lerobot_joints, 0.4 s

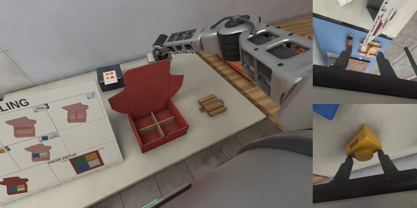R joints 80 29 -113 50 -103 41 -130, 667 -309 59, 48 -13 -87, 26 97 0, 60. L joints 132 39 -129 84 -74 97 -55, 485 328 357, -1 34 -94, -100 -4 0, 60. Torso joints 463. Base. Head -26 52. Camera 108 -33 529, 55 -27 -79, -44 -90 0
{"right_j1.pos": 80.4, "right_j2.pos": 29.1, "right_j3.pos": -112.9, "right_j4.pos": 49.5, "right_j5.pos": -103.2, "right_j6.pos": 40.9, "right_j7.pos": -129.9, "right_grip.pos": 55, "left_j1.pos": 131.9, "left_j2.pos": 39.3, "left_j3.pos": -128.7, "left_j4.pos": 84.4, "left_j5.pos": -74.3, "left_j6.pos": 96.7, "left_j7.pos": -55.2, "left_grip.pos": 54, "t1.pos": 462.7, "forward.pos": 0.0, "left.pos": 0.0, "turn_left.pos": 0.0, "pan.pos": -26.0, "tilt.pos": 51.9}

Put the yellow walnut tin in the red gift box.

{"right_j1.pos": 80.5, "right_j2.pos": 28.9, "right_j3.pos": -113.0, "right_j4.pos": 49.3, "right_j5.pos": -103.3, "right_j6.pos": 41.2, "right_j7.pos": -129.3, "right_grip.pos": 18, "left_j1.pos": 131.9, "left_j2.pos": 39.3, "left_j3.pos": -128.7, "left_j4.pos": 84.4, "left_j5.pos": -74.3, "left_j6.pos": 96.7, "left_j7.pos": -55.2, "left_grip.pos": 54, "t1.pos": 462.7, "forward.pos": 0.0, "left.pos": 0.0, "turn_left.pos": 0.0, "pan.pos": -26.0, "tilt.pos": 51.9}
